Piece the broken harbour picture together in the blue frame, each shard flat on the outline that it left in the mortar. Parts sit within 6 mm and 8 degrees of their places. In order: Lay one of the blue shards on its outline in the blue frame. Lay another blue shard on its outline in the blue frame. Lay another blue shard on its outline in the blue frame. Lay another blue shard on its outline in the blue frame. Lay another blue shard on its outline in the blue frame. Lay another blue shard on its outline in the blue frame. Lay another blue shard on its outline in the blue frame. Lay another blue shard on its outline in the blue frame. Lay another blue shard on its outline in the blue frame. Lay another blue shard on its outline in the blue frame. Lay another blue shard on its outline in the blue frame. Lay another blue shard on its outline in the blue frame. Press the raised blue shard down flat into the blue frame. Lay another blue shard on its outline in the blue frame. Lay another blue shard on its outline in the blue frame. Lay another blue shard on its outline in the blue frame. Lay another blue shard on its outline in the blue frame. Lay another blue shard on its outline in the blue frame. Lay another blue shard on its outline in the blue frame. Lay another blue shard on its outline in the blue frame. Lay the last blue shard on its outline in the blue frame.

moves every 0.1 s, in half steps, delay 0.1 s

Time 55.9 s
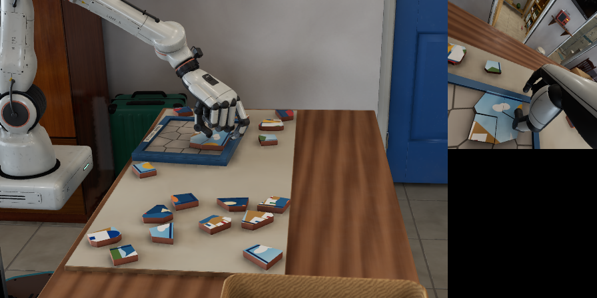C522 R494660670499600500585500448031t523530661i523604660m509562595r486560581l468559575e366549679

R540494386498552501500m500500508r500499504l502498505
R539496385497552499500i500500499r499500503
R538500387497550499500t499499500l501500502
R538500387497550499500m500500501r500500503
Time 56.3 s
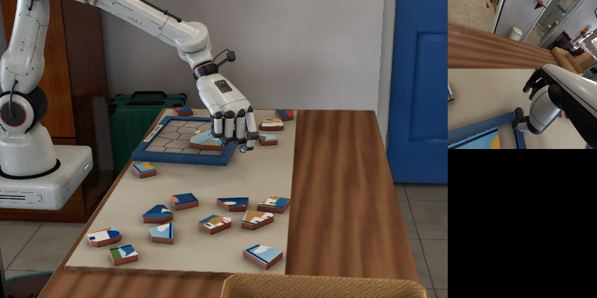C522 R504659646499600501559502419031t523530658i523603660m509562604r486558588l469557581e380552677

R538502387496552500500m500500501r500500503l500500502
R538502387496552500500r500500503l500499502
R538502387497552499500r500500503
R537504390497550499500l501499501
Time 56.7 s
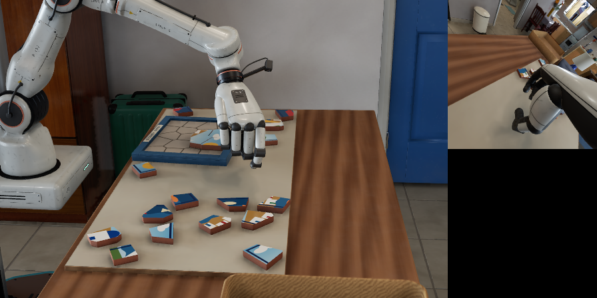C522 R513659622499600501524502403032t522530658i523604660m509562605r486557592l469556584e398559671

R534508401496546500500
R532512409497542499500
R525516425497538499500
R517520436497536499500
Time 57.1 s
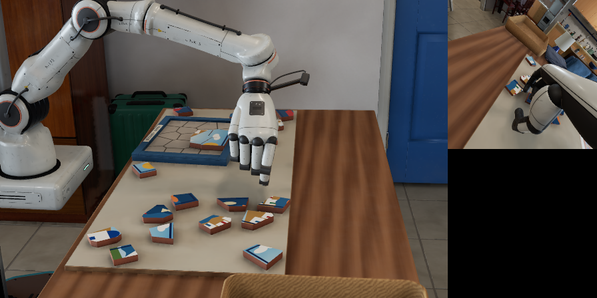C522 R521660601499600501489501401032t522530658i523604660m509562605r486558593l470555585e416574662

R513522449497532499500
R509522458497528499500
R504520470498520501500
R498512485498510501500
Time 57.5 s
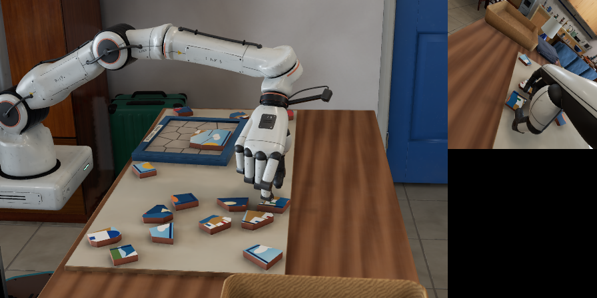C522 R525665590499600501467500406032t522530658i523604660m509562605r486558593l470555585e429591655

hold
R490500503499500498500
hold
hold
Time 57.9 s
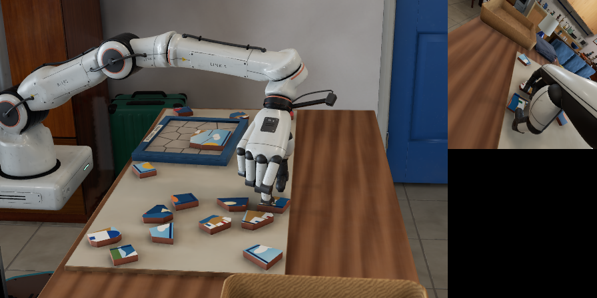C522 R525665589499600500464500407032t522530658i523604660m509562605r486558593l470555585e431597654

R492504502
hold
hold
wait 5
R493500504
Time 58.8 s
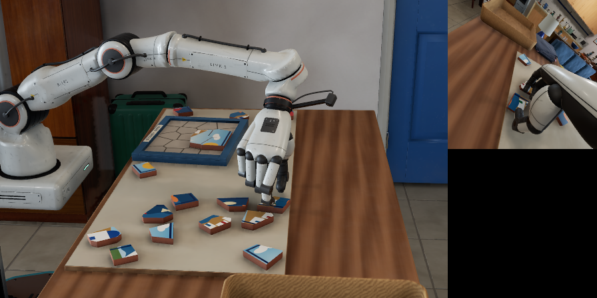C522 R526666589499600500464500407032t522530658i523604660m509562605r486558593l470555585e431597654

hold
hold
R490502503
hold
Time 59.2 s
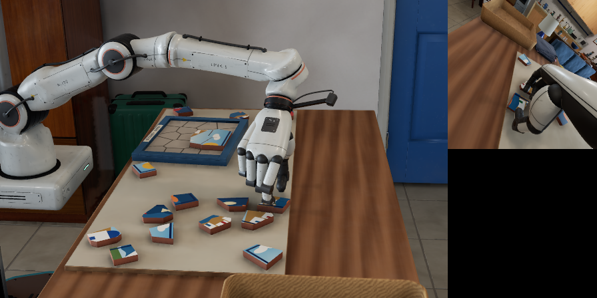C522 R526665589499600500464500407032t522530658i523604660m509562605r486558593l470555585e432597654

hold
R493508504499498498500
R495516507
R493518508499498498500
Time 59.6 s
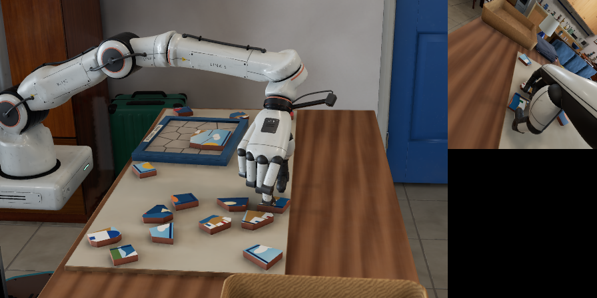C522 R526666589499600500465500406032t522530658i523604660m509562605r486558593l470555585e431597654

R493516504
R492512502
R492512502
hold
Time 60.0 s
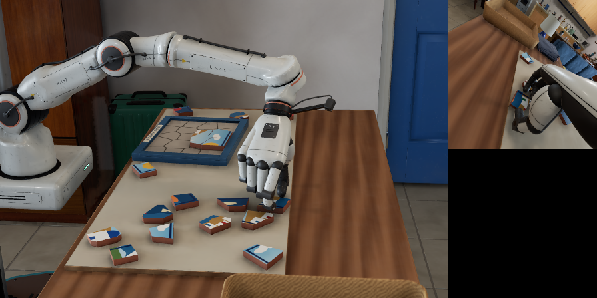C522 R526669590500600500465500406032t522530658i523604660m509562605r486558593l470555585e431596654

hold
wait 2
Rt501503496i501497497
Rt501505496i501494497
Rt501505497
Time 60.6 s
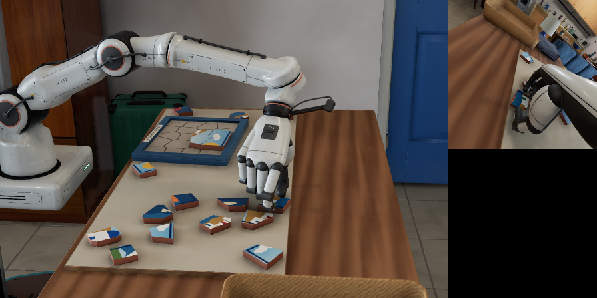C522 R526670590500600500465500406030t523530657i523603659m509562605r486558593l470555585e431596654

Ri500496499
Rt500503501i500497499m500500499r500500499l500500499
Rt500509499i501492497m500500495r500500496l501500496
Rt500514498i502488496
Rm500500495r500500496l501501496
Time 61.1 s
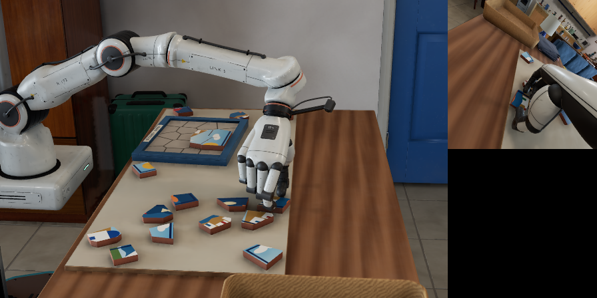C522 R526670590500600500465500406027t523532656i523600657m509562603r486557592l470555583e431596654

Rt501514494i502486495m500500496r500500496l501501496
Ri502486494m500500496r500500496
Rm500500496r500501496l500501497
Rm500500496r499501496l500501497
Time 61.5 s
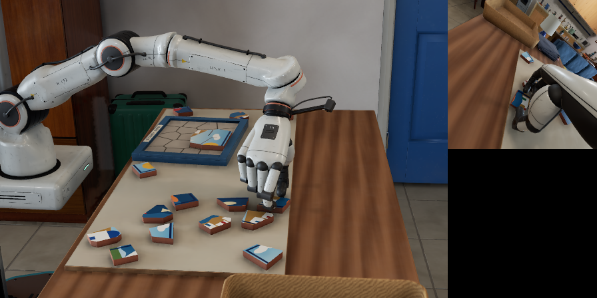C522 R526670590500600500465500406027t523533656i523600657m509562597r486557586l470556578e431596654

R494498501m500500496r499501496l500501497
R494492501m500500496r499501497l500501497
R492478502
R491468505500498500500m500501497r500502498l500501498
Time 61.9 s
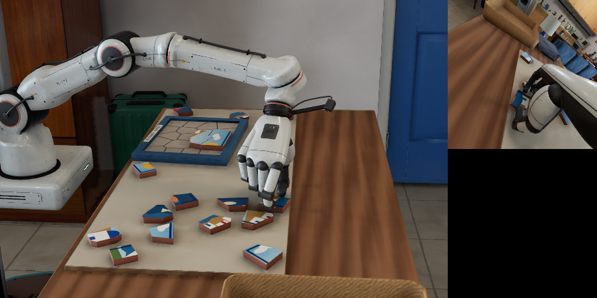C522 R526669590500600500465500406027t523532656i523600657m509562592r486558582l469558574e431596654

R488462516500486500500
R484464529500472500500
R478468547500462500500m500501499r500502499
R474476560501458502500
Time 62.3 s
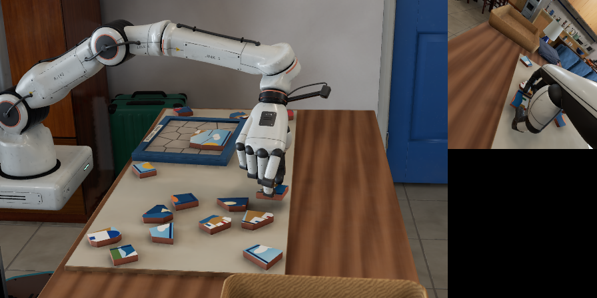C522 R525662593500600500476500403028t523532656i523600657m509563589r486560580l469559572e426587657

R472482568501456502500
R467486576502452503500
R463490582502446503500
R462494585504444503500
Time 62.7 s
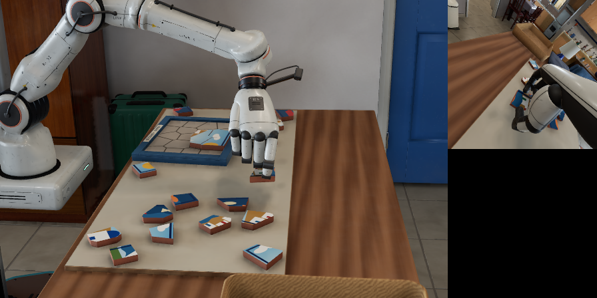C522 R519657607498600500510501400028t523532656i523600657m509564589r486561579l469559572e411568665

R465498586504444503500
R464500584504444503500
R464498584505446502500
R464498584505444502500
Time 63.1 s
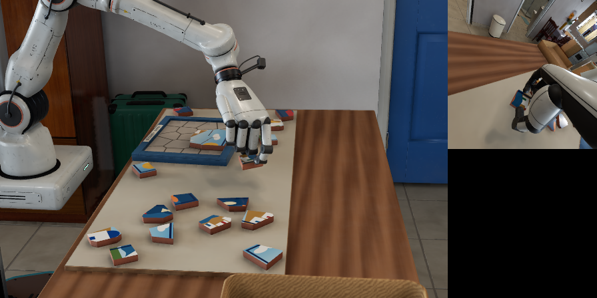C522 R511657626495600500551502414028t523532656i523600657m509564589r486561579l469559572e393557671

R464500584505444502500
R464500584507444501500
R466500583507444501500
R464500584507444501500
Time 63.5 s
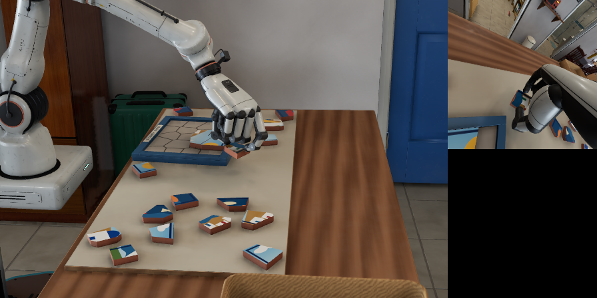C522 R504657644494600500582505443028t523532656i523600657m509564589r486561579l469559572e379551675

R464500584507446501500
R466498583506446499500
R467498580506446499500
R467500580509446500500
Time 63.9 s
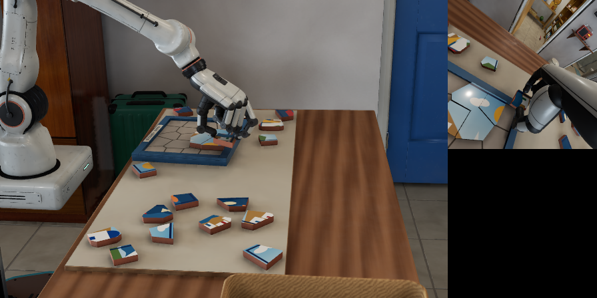C522 R496657663494600499598506482028t523532656i523600657m509564589r486561579l469559572e368549677

R468500582509446500500
R468500582506446499500
R465500586506444499500
R463500587509442500500
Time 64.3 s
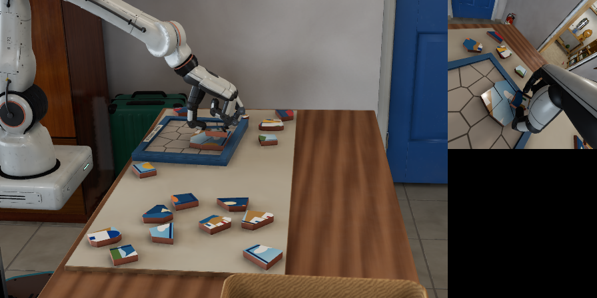C522 R489657680495600499597505523028t523532656i523600657m509564589r486561579l469559572e363549678

R465500586508442498500
R466500587506444499500
R465500586504444500500
R465504586506444499500
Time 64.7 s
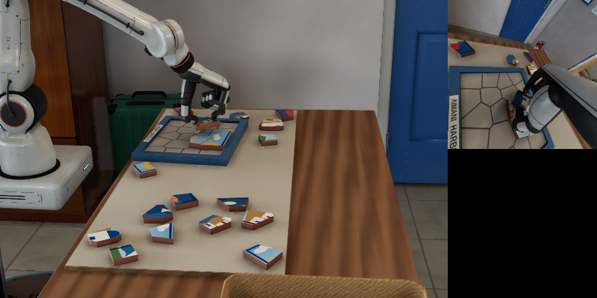C522 R481657699498600499579503562028t523532656i523600657m509564589r486561579l469559572e362549678

R465506586505442497500
R469510577503442498500
R475512562503448501500
R481512545504460503500
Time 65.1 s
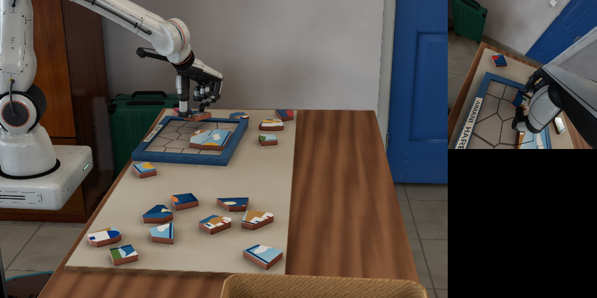C522 R474658716501600498545501589028t523532656i523600657m509564589r486561579l469559572e367549679

R487508530505474502500
R493504513504488500500
hold
hold
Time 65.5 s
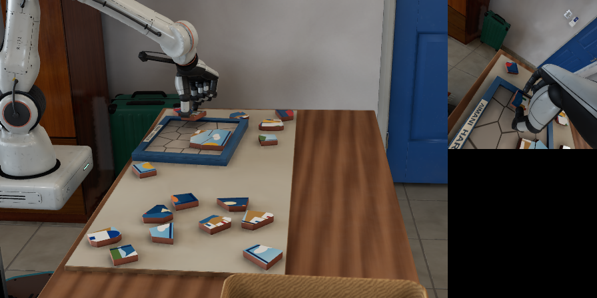C522 R472661723501600499525500597028t523532656i523600657m509564589r486561579l469559572e372550680

hold
R497500499501500502500
hold
hold
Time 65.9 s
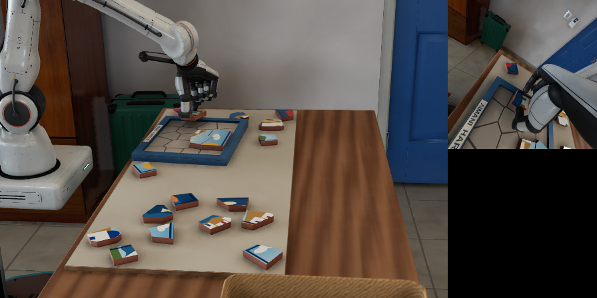C522 R472660723501600500525500597028t523532656i523600657m509564589r486561579l469559572e372550680

hold
Rt500515494i503486495
hold
hold
hold
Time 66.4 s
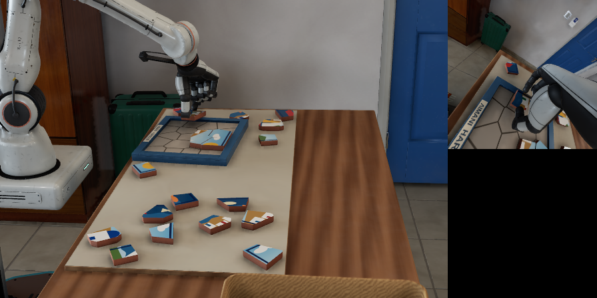C522 R472660723500600500525500597028t523533655i524600657m509564589r486561579l469559572e372550680

hold
R499500498
R498500497
hold
hold
